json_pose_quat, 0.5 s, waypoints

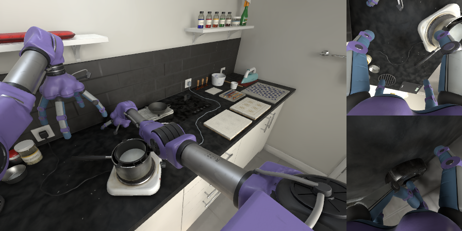R 981 -265 36, 71 3 -70, 70 2 71, 0, tips 0 34 121, 110 0 179, 0 22 179, -110 0 179. L 736 -43 295, 0 0 -100, -38 -93 0, 195, tips 0 110 179, 110 0 179, 0 -110 179, -110 0 179. Camera 91 -54 639, 66 -50 -55, -60 -80 0
{"right": {"position": [0.981, -0.265, 0.036], "rotation": [0.269, 0.640, 0.663, 0.279], "gripper": 0.000, "thumb": [0.000, 0.034, 0.121], "index": [0.110, 0.000, 0.179], "middle": [0.000, 0.022, 0.179], "ring": [-0.110, 0.000, 0.179]}, "left": {"position": [0.736, -0.043, 0.295], "rotation": [0.000, 0.981, -0.192, 0.001], "gripper": 0.195, "thumb": [0.000, 0.110, 0.179], "index": [0.110, 0.000, 0.179], "middle": [0.000, -0.110, 0.179], "ring": [-0.110, 0.000, 0.179]}}

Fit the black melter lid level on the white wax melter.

{"right": {"position": [0.978, -0.265, 0.026], "rotation": [0.269, 0.638, 0.666, 0.278], "thumb": [0.000, 0.034, 0.120], "ring": [-0.109, 0.000, 0.179]}}
